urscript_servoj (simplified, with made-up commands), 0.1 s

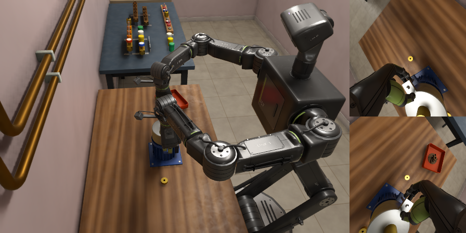R joints 84 47 -87 96 -89 92 -42, 471 -196 944, -8 62 -78, -5 -79 -61, 35, tips 13 19 125, 24 69 126, 6 69 125, -10 40 66, -21 39 59. L joints 86 11 -90 80 92 -90 159, 471 -46 945, -7 -62 -78, 6 -79 61, 31, tips 15 -23 125, 24 -69 125, 6 -69 125, -10 -40 66, -22 -39 60. Torso joints 431. Base. Camera 551 734 1772, -11 -74 -66, -99 13 2
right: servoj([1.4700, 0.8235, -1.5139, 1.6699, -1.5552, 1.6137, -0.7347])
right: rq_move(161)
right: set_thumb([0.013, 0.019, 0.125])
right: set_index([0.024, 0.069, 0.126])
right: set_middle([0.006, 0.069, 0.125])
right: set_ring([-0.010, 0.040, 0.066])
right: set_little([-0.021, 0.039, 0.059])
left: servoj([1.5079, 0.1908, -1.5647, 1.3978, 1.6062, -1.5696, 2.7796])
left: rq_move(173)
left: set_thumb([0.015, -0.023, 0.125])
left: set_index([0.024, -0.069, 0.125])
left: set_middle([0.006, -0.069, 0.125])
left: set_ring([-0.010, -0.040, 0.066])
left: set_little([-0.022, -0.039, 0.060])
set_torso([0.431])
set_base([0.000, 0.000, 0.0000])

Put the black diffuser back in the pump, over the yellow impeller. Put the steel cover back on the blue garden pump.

right: servoj([1.4711, 0.8115, -1.5217, 1.6733, -1.5598, 1.6242, -0.7197])
right: rq_move(206)
right: set_thumb([0.017, 0.029, 0.125])
right: set_index([0.023, 0.068, 0.125])
right: set_ring([-0.010, 0.040, 0.067])
left: servoj([1.5084, 0.1755, -1.5724, 1.3846, 1.6086, -1.5857, 2.7822])
left: rq_move(218)
left: set_thumb([0.019, -0.038, 0.122])
left: set_middle([0.006, -0.068, 0.125])
left: set_ring([-0.010, -0.041, 0.066])
left: set_little([-0.021, -0.040, 0.059])
set_base([0.000, 0.000, 0.0003])
